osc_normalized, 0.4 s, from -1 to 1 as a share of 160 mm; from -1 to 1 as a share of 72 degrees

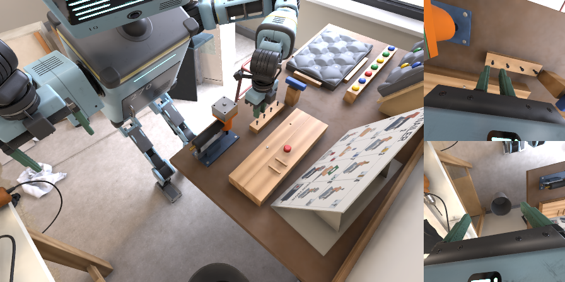R 340 -344 363, 0 0 -100, 0 100 0, 110. L 455 189 93, -1 0 -100, 0 100 0, 21. Base. Camera 787 -312 768, -45 37 -82, 71 69 -8

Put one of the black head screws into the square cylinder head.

[0.000, 0.000, 0.000, 0.000, 0.000, 0.000, -1.00, -0.001, -0.003, -0.123, 0.000, 0.000, 0.000, 0.61, 0.000, 0.000, 0.000]
